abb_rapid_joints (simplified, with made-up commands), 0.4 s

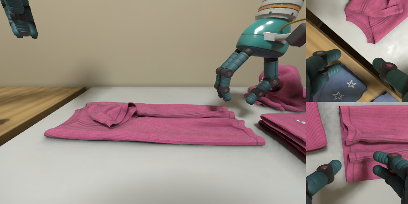R joints 76 67 -41 112 90 -93 -30, 466 -196 72, -2 18 -98, 1 98 18, 45, tips 0 -31 145, 12 31 146, -12 31 147. L joints 114 80 -69 110 -73 97 -83, 468 243 206, 1 0 -100, -77 -64 -1, 45, tips 0 32 145, 12 -31 147, -12 -31 146. Torso joints 407. Base. Head 0 23. Camera 192 0 171, 92 0 -39, 0 -100 0
T_ROB_R: MoveAbsJ [75.7,67.3,-41.3,112.5,89.6,-93.0,-30.1], v10, fine, tool0;
T_ROB_R: g_MoveTo 45.4;
T_ROB_R: Set_thumb [0.0,-31.5,145.4];
T_ROB_R: Set_index [11.5,31.1,146.3];
T_ROB_R: Set_middle [-11.5,31.0,146.5];
T_ROB_L: MoveAbsJ [113.7,80.4,-69.1,109.5,-73.3,96.6,-83.4], v10, fine, tool0;
T_ROB_L: g_MoveTo 45.1;
T_ROB_L: Set_thumb [0.0,31.5,145.5];
T_ROB_L: Set_index [11.5,-30.7,146.6];
T_ROB_L: Set_middle [-11.5,-30.6,146.5];
Set_torso [406.6];
Set_base [0.0,0.0,0.0];
Set_head [-0.1,22.8];

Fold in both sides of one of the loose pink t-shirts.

T_ROB_R: MoveAbsJ [71.6,66.0,-43.6,112.9,84.4,-89.3,-30.7], v150, fine, tool0;
T_ROB_R: Set_thumb [0.0,-32.0,145.2];
T_ROB_R: Set_index [11.5,31.0,146.4];
T_ROB_R: Set_middle [-11.5,30.9,146.6];
T_ROB_L: g_MoveTo 45.2;
T_ROB_L: Set_thumb [0.0,32.0,145.6];
T_ROB_L: Set_index [11.5,-31.5,146.4];
